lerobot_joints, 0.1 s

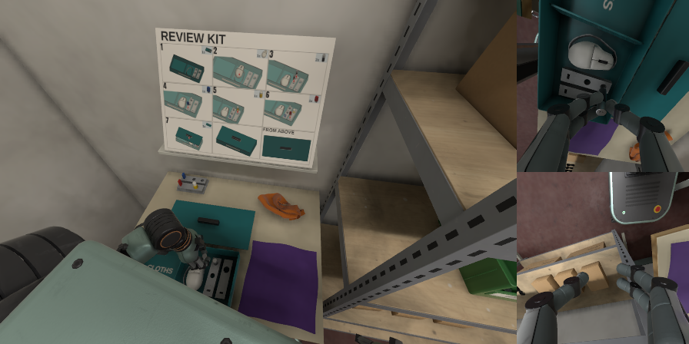R joints -46 5 135 0 -79 -84, 219 -259 880, 18 -5 -98, 4 100 -4, 39, tips 0 -29 146, 12 27 147, -12 27 147. L joints -38 37 137 32 -84 -124, 254 271 926, 12 -14 -98, 87 50 3, 4, tips 0 12 145, 12 -8 146, -12 -11 147. Torso joints 839. Base. Head 22 50. Camera 122 30 1596, 60 24 -77, 37 -93 0
{"right_j1.pos": -45.6, "right_j2.pos": 5.4, "right_j3.pos": 135.0, "right_j4.pos": 0.3, "right_j5.pos": -79.3, "right_j6.pos": -83.6, "right_grip.pos": 31, "right_thumb_x.pos": 0.0, "right_thumb_y.pos": -28.8, "right_thumb_z.pos": 145.6, "right_index_x.pos": 11.5, "right_index_y.pos": 27.4, "right_index_z.pos": 146.9, "right_middle_x.pos": -11.5, "right_middle_y.pos": 27.4, "right_middle_z.pos": 146.9, "left_j1.pos": -37.7, "left_j2.pos": 36.6, "left_j3.pos": 137.5, "left_j4.pos": 32.3, "left_j5.pos": -83.8, "left_j6.pos": -124.4, "left_grip.pos": 3, "left_thumb_x.pos": 0.0, "left_thumb_y.pos": 12.1, "left_thumb_z.pos": 145.4, "left_index_x.pos": 11.5, "left_index_y.pos": -7.5, "left_index_z.pos": 146.4, "left_middle_x.pos": -11.5, "left_middle_y.pos": -10.8, "left_middle_z.pos": 146.7, "t1.pos": 838.7, "forward.pos": 0.0, "left.pos": 0.0, "turn_left.pos": 0.0, "pan.pos": 22.0, "tilt.pos": 50.0}

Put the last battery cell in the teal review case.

{"right_j1.pos": -45.5, "right_j2.pos": 5.3, "right_j3.pos": 135.0, "right_j4.pos": 0.3, "right_j5.pos": -79.3, "right_j6.pos": -83.6, "right_grip.pos": 31, "right_thumb_x.pos": 0.0, "right_thumb_y.pos": -28.6, "right_thumb_z.pos": 145.7, "right_index_x.pos": 11.5, "right_index_y.pos": 28.5, "right_index_z.pos": 146.8, "right_middle_x.pos": -11.5, "right_middle_y.pos": 28.5, "right_middle_z.pos": 146.8, "left_j1.pos": -39.1, "left_j2.pos": 22.0, "left_j3.pos": 136.2, "left_j4.pos": 24.0, "left_j5.pos": -89.1, "left_j6.pos": -140.7, "left_grip.pos": 0, "left_thumb_x.pos": 0.0, "left_thumb_y.pos": 7.4, "left_thumb_z.pos": 143.0, "left_index_x.pos": 11.5, "left_index_y.pos": -5.1, "left_index_z.pos": 145.6, "left_middle_x.pos": -11.5, "left_middle_y.pos": -6.1, "left_middle_z.pos": 145.0, "t1.pos": 838.7, "forward.pos": 0.1, "left.pos": 0.0, "turn_left.pos": 0.0, "pan.pos": 22.0, "tilt.pos": 50.0}
